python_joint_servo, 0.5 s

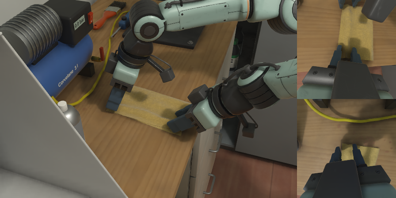R joints -7 43 11 50 -36 62 17, 578 -149 30, 37 0 -93, 0 -100 0, 35. L joints -53 29 -19 108 -86 17 84, 422 -101 20, 65 -28 -71, -40 -91 0, 29. Torso joints 237. Camera 404 461 541, 12 -77 -63, -99 -13 -2
right.servo_j([-0.120, 0.746, 0.191, 0.881, -0.621, 1.086, 0.302])
right.gripper.move(0.035)
left.servo_j([-0.921, 0.503, -0.329, 1.890, -1.496, 0.294, 1.459])
left.gripper.move(0.029)
torso.move(0.237)

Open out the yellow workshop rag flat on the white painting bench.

right.servo_j([-0.120, 0.746, 0.191, 0.880, -0.621, 1.086, 0.302])
left.servo_j([-0.913, 0.505, -0.320, 1.884, -1.464, 0.296, 1.426])
left.gripper.move(0.023)
